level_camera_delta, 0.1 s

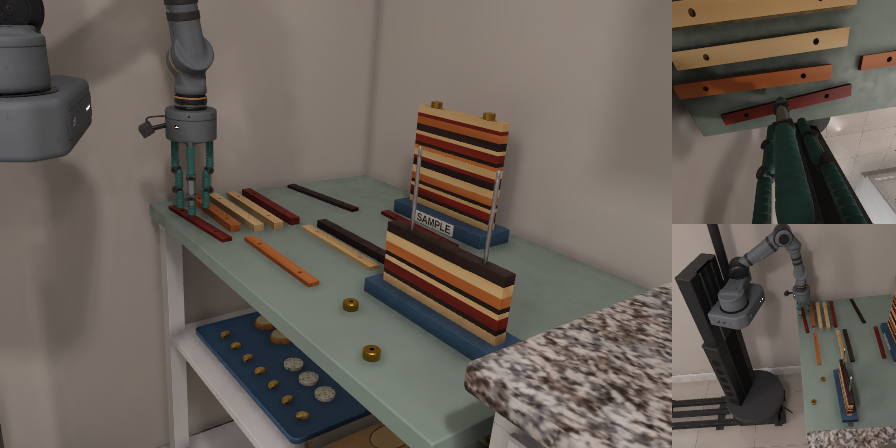R -278 397 1187, -1 100 0, 94 1 -35, 44. Base. Camera 442, 2 34 94, 100 -5 0

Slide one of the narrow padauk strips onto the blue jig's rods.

R504510497501500499500 B500500500
